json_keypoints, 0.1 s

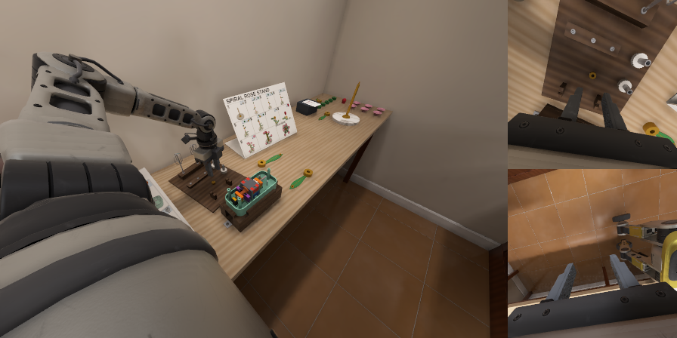R 328 -200 345, 0 0 -100, -100 0 0, 60. L 338 526 90, 0 -1 -100, 95 31 0, 34. Base. Head 45 42. Camera 98 60 548, 52 52 -67, 71 -71 0
{"right": {"points": [327.8, -200.4, 465.2, 367.9, -200.4, 345.2, 287.8, -200.3, 345.2]}, "left": {"points": [338.5, 527.5, 210.4, 364.0, 534.7, 90.3, 312.6, 518.1, 90.5]}, "base": [0.0, 0.0, 0.000], "head": [0.786, 0.735]}

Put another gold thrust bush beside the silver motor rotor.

{"right": {"points": [328.4, -200.7, 465.2, 368.4, -200.7, 345.2, 288.3, -200.6, 345.2]}, "left": {"points": [332.9, 535.1, 178.4, 358.8, 544.5, 58.5, 307.8, 526.5, 58.3]}, "head": [0.784, 0.735]}
